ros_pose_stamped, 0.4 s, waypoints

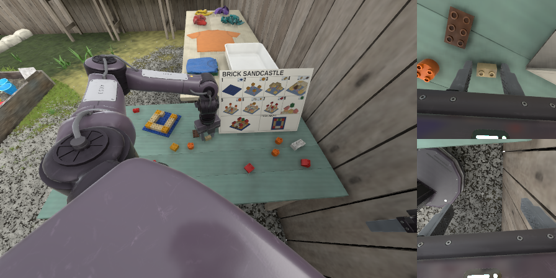R 403 -281 222, 0 0 -100, 70 -71 0, 110. L 426 310 21, 0 0 -100, 90 -44 0, 45. Base. Head 39 55. Camera 110 46 597, 44 36 -83, 63 -78 0
right_pose: {position: {x: 0.4027, y: -0.2806, z: 0.2224}, orientation: {x: -0.925, y: -0.380, z: 0.000, w: 0.002}}
right_gripper: {position: 0.1100}
left_pose: {position: {x: 0.4257, y: 0.3104, z: 0.0205}, orientation: {x: -0.848, y: -0.531, z: 0.001, w: 0.002}}
left_gripper: {position: 0.0453}
base: {forward: 0.0000, left: 0.0000, turn_left: 0.000}
head: {pan: 0.684, tilt: 0.967}

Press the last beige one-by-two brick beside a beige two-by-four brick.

right_pose: {position: {x: 0.4025, y: -0.2805, z: 0.2225}, orientation: {x: -0.925, y: -0.380, z: 0.000, w: 0.001}}
left_pose: {position: {x: 0.4253, y: 0.3101, z: 0.0204}, orientation: {x: -0.848, y: -0.530, z: 0.000, w: 0.002}}
left_gripper: {position: 0.0053}
base: {forward: -0.0001, left: 0.0000, turn_left: 0.000}
head: {pan: 0.682, tilt: 0.967}
